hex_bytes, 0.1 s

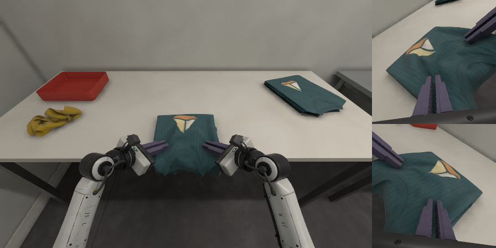R 85 475 355, -50 55 67, 71 -18 68, 8. L -90 475 355, 50 55 66, 70 18 -69, 8. Base. Head 0 45. Camera 1305, 0 71 71, 100 0 0

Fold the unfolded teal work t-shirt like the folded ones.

8028017FC800800800EDC8048057FB800800800EE1800800800800800
